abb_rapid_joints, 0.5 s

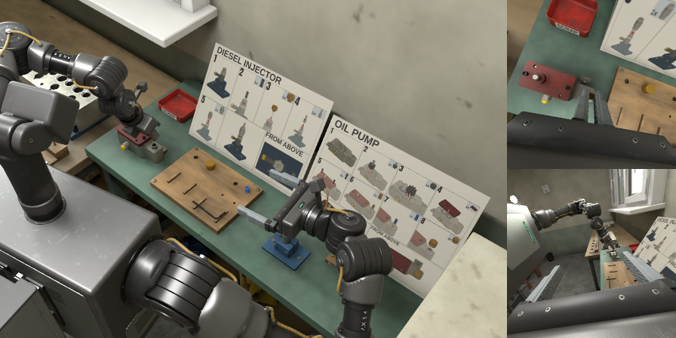R joints 15 48 19 131 -66 38 -108, 381 -234 295, 11 99 -7, 99 -11 3, 110. L joints 99 34 -107 115 -69 -23 -16, 563 215 111, 44 -4 -90, -9 -100 0, 10. Torso joints 748. Camera -276 -589 1191, 59 33 -74, 48 -88 -1
T_ROB_R: MoveAbsJ [14.6,47.8,19.1,130.7,-66.3,37.5,-108.2], vmax, fine, tool0;
T_ROB_R: g_MoveTo 110.0;
T_ROB_L: MoveAbsJ [99.4,34.2,-107.0,115.5,-68.9,-23.3,-16.1], vmax, fine, tool0;
T_ROB_L: g_MoveTo 10.5;
Set_torso [748.4];

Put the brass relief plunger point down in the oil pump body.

T_ROB_R: MoveAbsJ [14.6,47.8,19.0,130.7,-66.3,37.5,-108.2], vmax, fine, tool0;
T_ROB_L: MoveAbsJ [97.5,35.1,-107.5,114.8,-67.5,-25.0,-18.1], vmax, fine, tool0;
T_ROB_L: g_MoveTo 0.4;
